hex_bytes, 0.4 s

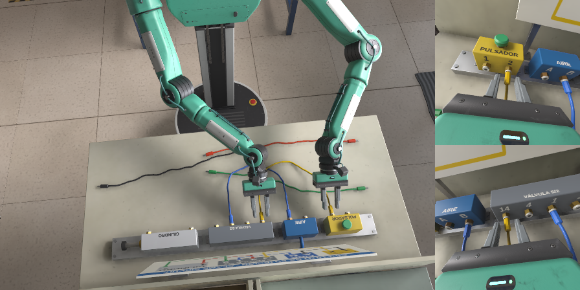R 101 1258 319, 8 56 -83, -100 0 -9, 33. L 348 1258 344, 6 56 -83, -100 0 -8, 33. Base. Camera 1326, -4 91 42, 100 4 0

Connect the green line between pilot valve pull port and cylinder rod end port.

8418766AC7CF7FA81DB2B84F7DA75C800800800B2B800800800
